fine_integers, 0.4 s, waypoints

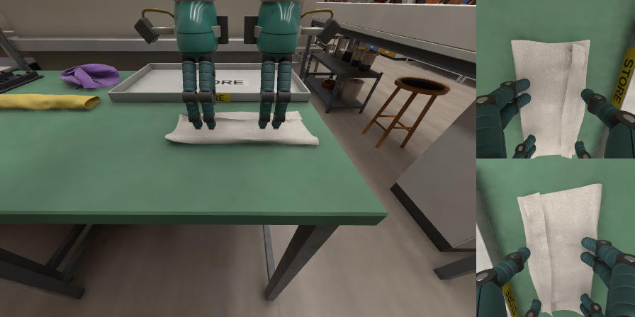R 488 -55 37, 0 0 -100, -100 1 0, 71, tips 0 -45 146, 12 44 147, -12 43 147. L 486 55 38, -1 0 -100, 100 -2 -1, 71, tips 0 45 146, 12 -43 147, -12 -43 147. Base. Head 0 43. Camera 191 0 184, 73 0 -68, 0 -100 0
48846,-5455,3722,22050,-22368,-54,7103,0,-4464,14550,1151,4363,14651,-1152,4335,14655,48620,5542,3762,-22409,-21901,141,7097,0,4484,14555,1151,-4322,14693,-1152,-4325,14698,0,0,0,-11,7483

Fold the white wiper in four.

48847,-5355,3121,21918,-22436,41,7173,0,-4471,14532,1151,4401,14652,-1151,4373,14656,48633,5442,3223,-22392,-21891,192,7153,0,4472,14545,1151,-4344,14690,-1151,-4340,14676,6,20,0,-19,7481
